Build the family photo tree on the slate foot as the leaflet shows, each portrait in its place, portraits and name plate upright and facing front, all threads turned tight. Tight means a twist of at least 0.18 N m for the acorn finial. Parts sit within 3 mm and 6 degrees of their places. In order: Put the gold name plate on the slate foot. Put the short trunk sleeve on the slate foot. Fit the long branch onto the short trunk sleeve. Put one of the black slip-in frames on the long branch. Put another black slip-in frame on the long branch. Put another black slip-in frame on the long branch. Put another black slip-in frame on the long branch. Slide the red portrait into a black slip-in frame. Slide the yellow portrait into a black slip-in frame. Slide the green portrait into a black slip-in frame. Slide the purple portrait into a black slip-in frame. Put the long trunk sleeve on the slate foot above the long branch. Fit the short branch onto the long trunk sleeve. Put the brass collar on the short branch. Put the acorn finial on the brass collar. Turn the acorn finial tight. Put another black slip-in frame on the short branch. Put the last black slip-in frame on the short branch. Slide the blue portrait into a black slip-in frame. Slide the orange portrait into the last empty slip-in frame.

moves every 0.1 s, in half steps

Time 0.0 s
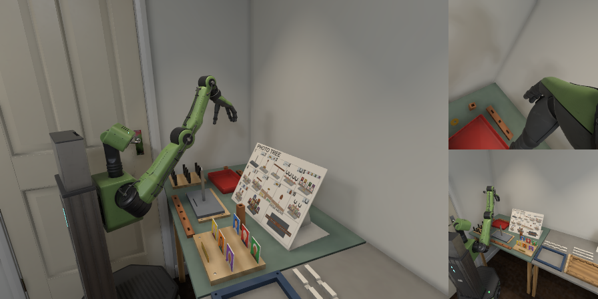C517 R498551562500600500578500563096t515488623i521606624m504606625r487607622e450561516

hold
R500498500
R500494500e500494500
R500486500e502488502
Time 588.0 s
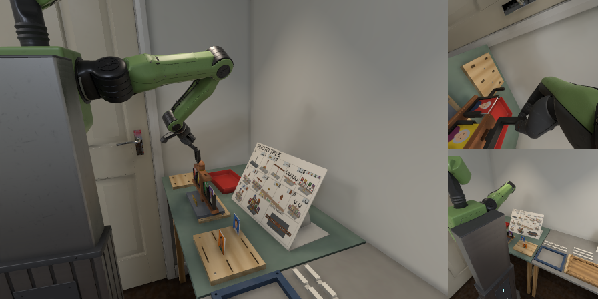C517 R463576521556580524466495594000t515536624i516554626m506544565r490538558e494485469

hold
R500504500499500501500
R501510501499500504500
R501510501
R501506501499500501500
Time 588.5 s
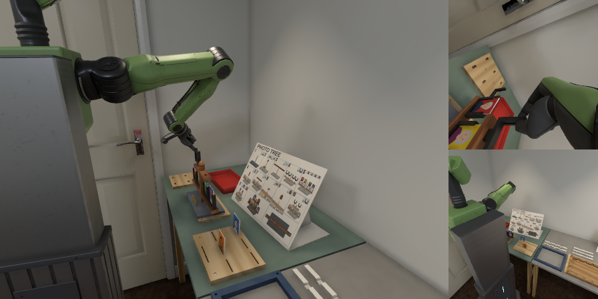C517 R463578521554581523466495594000t515536624i516554626m506544565r490538558e494486469

R501504501499500501500
R501506504
R501506501
R500506500
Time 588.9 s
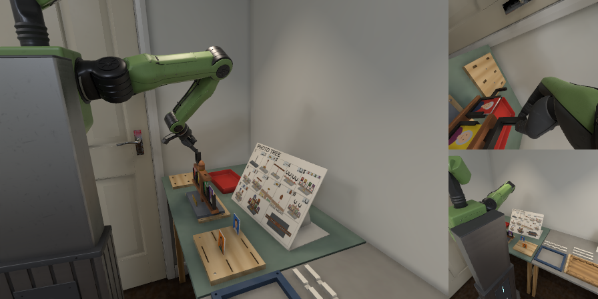C517 R463579522553581523467496594000t515536624i516554626m506544565r490538558e494485470

R500504500500500500500
R499500501500500500500
R499500499
R499500499
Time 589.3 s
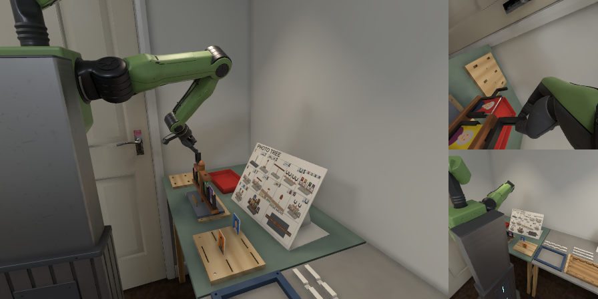C517 R463579522553582522467496594000t515536624i516554626m506544565r490538558e493485471

hold
hold
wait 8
R500504500499500501500
R501510501
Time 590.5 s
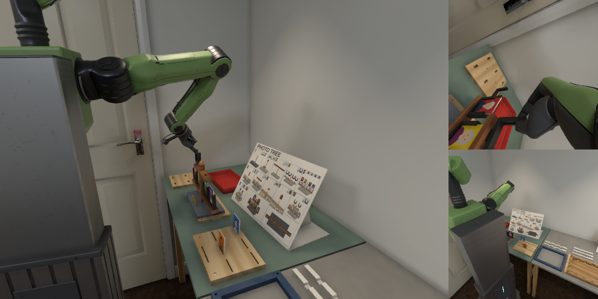C517 R463580522553582522467496594000t515536624i516554626m506544565r490538558e493485471

R500510503497500500500
R499508501
hold
hold
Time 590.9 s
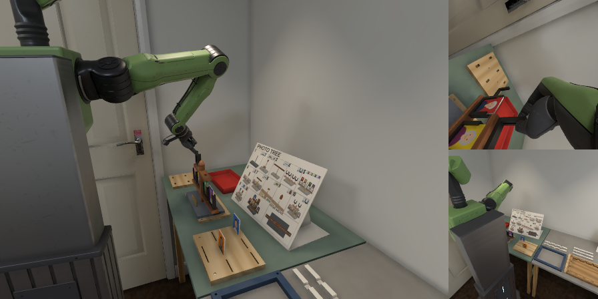C517 R463581522553582521467498594000t515536624i516554626m506544565r490538558e491483474

hold
hold
hold
Rt501511497i502489496
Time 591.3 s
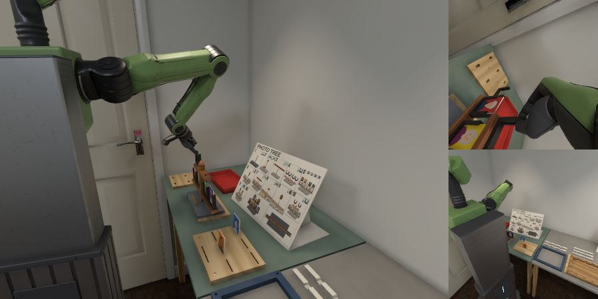C517 R463581522553582521467498594000t515536624i516554626m506544565r490538558e491483474

Rt501504499i501496499
Rt500499500i500501500
Rt500498500i500502500
Rt500497500i499503500
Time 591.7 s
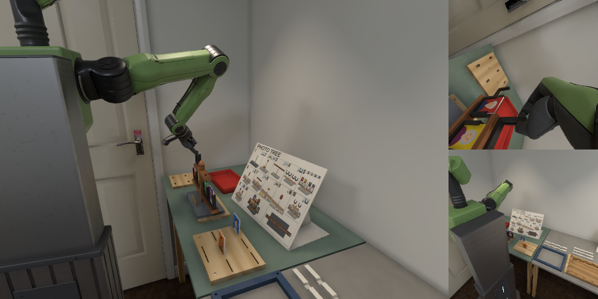C517 R463581522553582521467498594001t514534625i516556626m506544565r490538558e491483474

Rt500496500i499504500
Rt501491500i499511500m500499504r500501504
Rt500494500m500499505r500501505
Rt500497500m500500503r500502506
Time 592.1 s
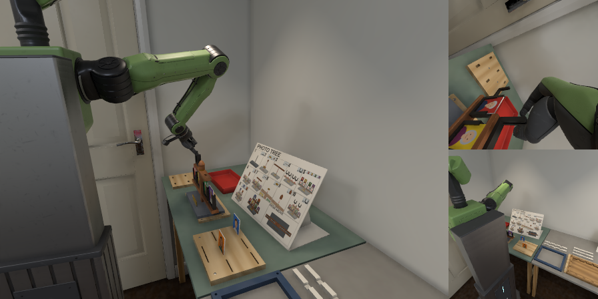C517 R463581522553582521467498594013t515526625i515565626m506543568r490539562e491483474

Rm500500502
Rm500500502
Rr500500501
Rm500500502r500500501
Rm500500502
R497496500m500500502
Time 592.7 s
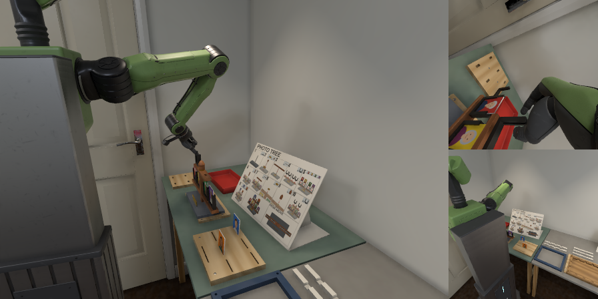C517 R463581522553582521467498594014t515526625i515568626m506543572r490540566e491483474

R494482497504500496500m500500502
R491464494508500491500
R499448496513500487500m500501502
R513442498515504481500
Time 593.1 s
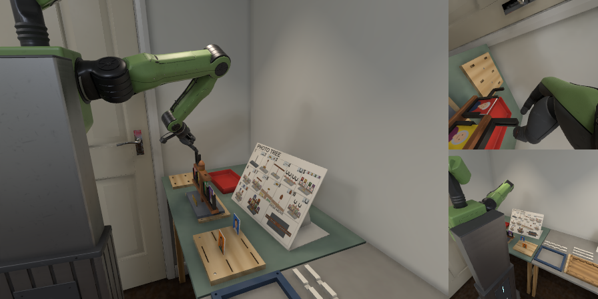C517 R463574522558578525466494594014t515526625i515568626m506543574r490540566e493484470

R535450501514510477500
R552464504510514476500
R558478501504516479500
R554486496501516482500
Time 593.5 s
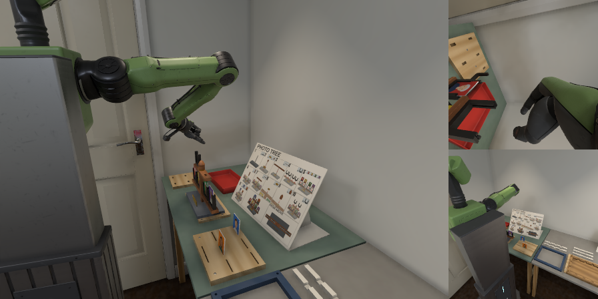C517 R473566522571566524474492596014t514526625i515568626m507544575r490540566e500493459

R542490491500514486500e516550457
R530492493500512489500e508536472
R515496496498508493500e503520486
R506498500e500504497
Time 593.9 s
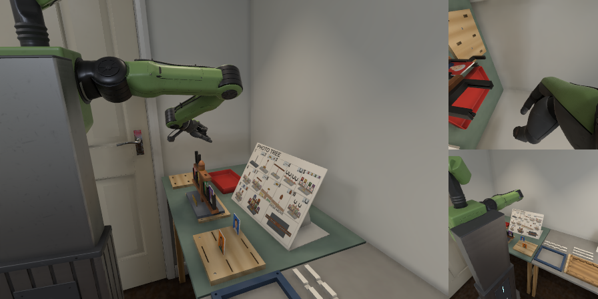C517 R480565520578560518482495598014t514526625i515568626m507544575r490540566e502502452

Re499496501
hold
R499500499500500500500 B501500501
B508500506
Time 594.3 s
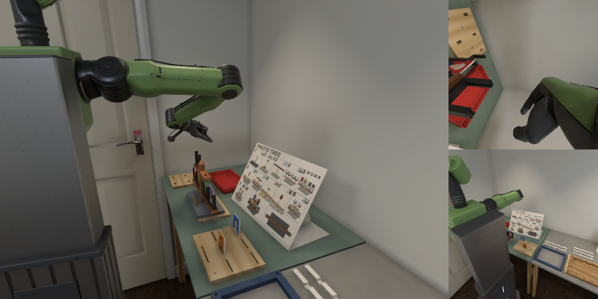C517 R480564520578560518482495598014t514526625i515568626m507544575r490540566e502501452

R499500501 B521500515
B536501526
R496504513 B548502535
B556502540
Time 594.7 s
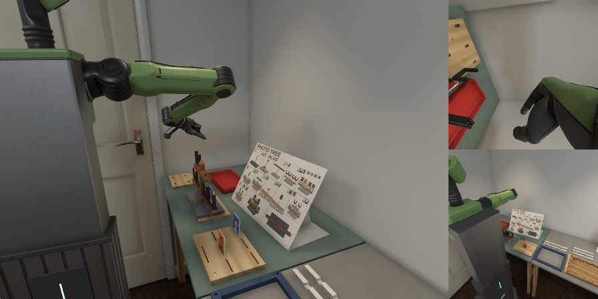C517 R469564539577560523475495597014t514526625i515568626m507544575r490540566e495501473

B559502541
B558502541
B553502538
B543501530
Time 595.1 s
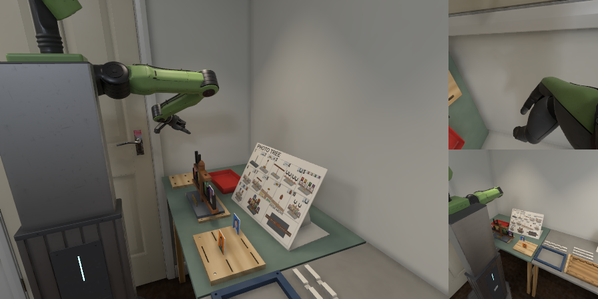C517 R445565572574560532464495593014t514526625i515568626m507544575r490540566e480502509

B529501520
B514500510
hold
hold
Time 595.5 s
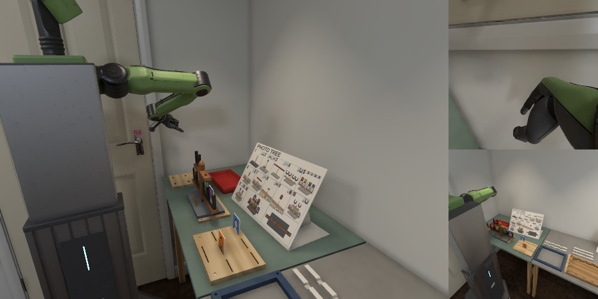C517 R436565583572560535460495592014t514526625i515568626m507544575r490540566e473502520

R501498497
hold
hold
hold
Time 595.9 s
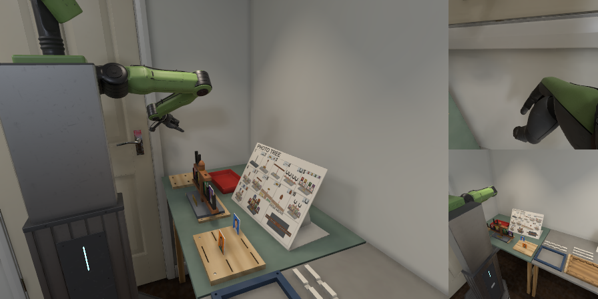C517 R436565582572560535460495592014t514526625i515568626m507544575r490540566e474502520

hold
hold
hold
hold
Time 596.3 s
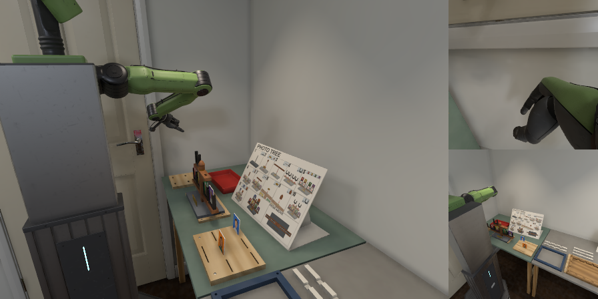C517 R436564582572560535460495592014t514526625i515568626m507544575r490540566e474502520

R507524503496500505500
R516548506492502510500
R528574506489502516500e503510491
R537590502487504520500e502498499
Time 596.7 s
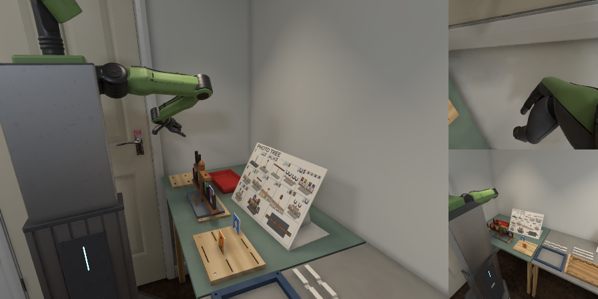C517 R440574583568566531462497592014t514526625i515568626m507544575r490540566e474505518

R544598498485504521500e502496499
R547598491484506522500e509520480
R550592482485506521500e510522475
R555588474485508521500
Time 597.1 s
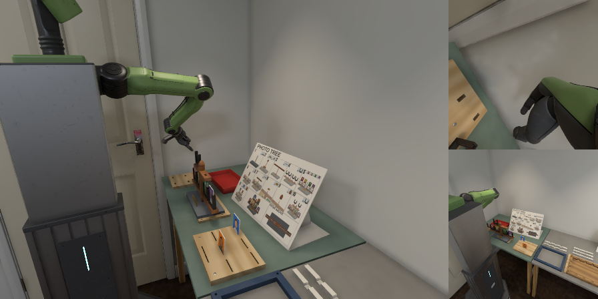C517 R449595581558579520465502594014t514526625i515568626m507544575r490540566e476507515

R551574472488508518500
R541556476490506514500
R530540480492504510500
R522526486494504509500
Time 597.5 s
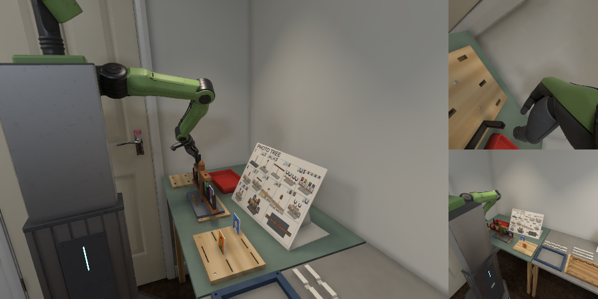C517 R458608575550586511469506595014t514526625i515568626m507544575r490540566e477511510

R511512491
R503504498
R500500500
hold
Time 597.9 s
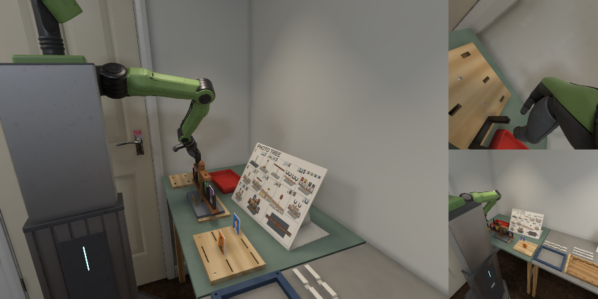C517 R460610574548587509470506595014t514526625i515568626m507544575r490540566e477510510

hold
hold
R500508500499498506500
R502520499499496510500
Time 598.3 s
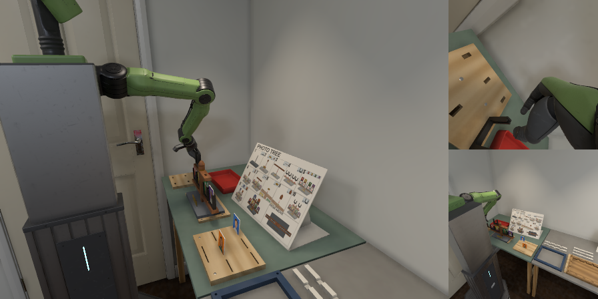C517 R460611574546588509469506595014t514526625i515568626m507544575r490540566e477510510

R503528498500496514500
R505534497502496518500
R503534498503496515500
R502530499504496509500
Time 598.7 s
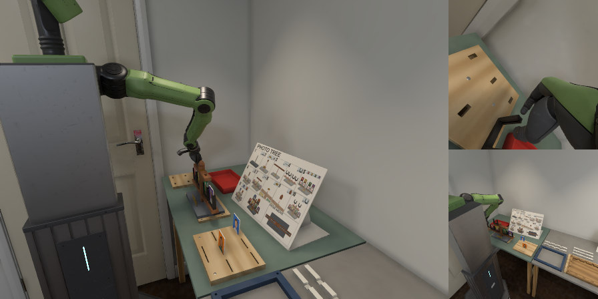C517 R461618574536593511466502594014t514526625i515568626m507544575r490540566e478519502

R498522501504498507500
R496514500
R497508499501498502500
hold
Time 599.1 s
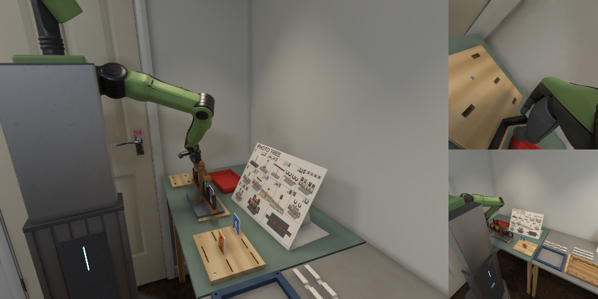C517 R460621574534593513465500594014t514526625i515568626m507544575r490540566e477525497

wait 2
Rt500505500i500493500
Rt500506500
Rt501506500i501492500
Rt500505500i501492500
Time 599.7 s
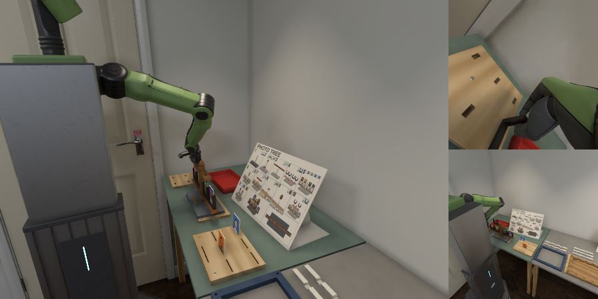C517 R460621574534593513465500594006t515532625i515561626m507544575r490540566e477525497

Rt500505500i501492500
Rt500505500i501492499
Ri500496499
Rt501506498i502491497m500500499
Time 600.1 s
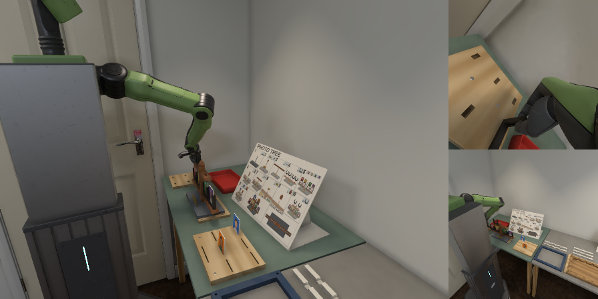C517 R460621574534593513465500594000t515535625i516555627m506544575r490540566e477525497

Rt501512496i502486495m500500497r500500497
Rt502516494i503483494
Ri503485494m500500497r500500497
Rt502517494i503486495m500500497r500499498
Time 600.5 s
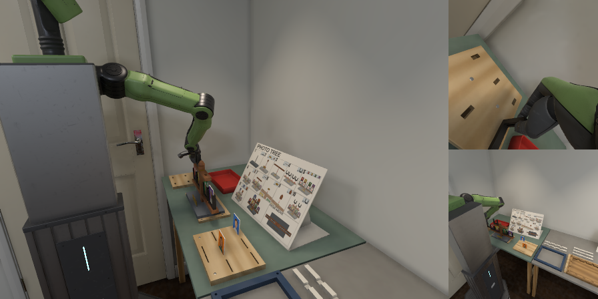C517 R460621574534593513465500594000t515534625i518552626m507544571r490540563e477525498

Ri501489496r500499498
Rt501515495r500499498
Rr500499498
Rr500499498
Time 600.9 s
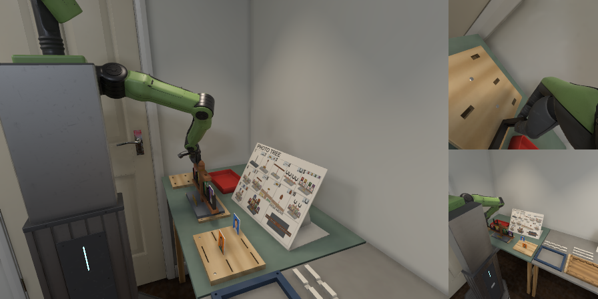C517 R460621574534593513465499594000t515534625i517552626m507544569r490539560e477525498

Rr500499498
hold
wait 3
R501496497
R501484497e500482500
